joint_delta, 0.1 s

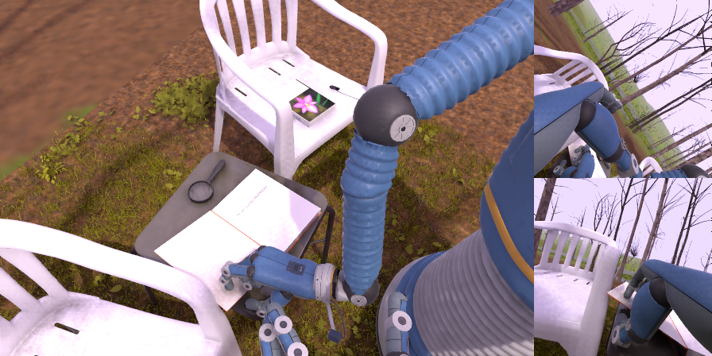R joints 74 -10 17 72 35 86 2, 740 -163 499, 64 -13 -76, 57 -58 58, 27, tips 29 38 176, 30 112 179, 11 70 120, -19 65 107. L joints 94 46 40 106 82 -50 -93, 614 69 906, -13 -99 6, -99 12 -3, 154, tips 26 17 196, 37 -167 199, 7 -168 200, -22 -169 194. Torso joints 172. Camera 761 246 1483, -15 -61 -78, -97 24 0

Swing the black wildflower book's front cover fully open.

R536520539531544445466499t500500500i500499499m501499500r500500501 L500500500501500501499500
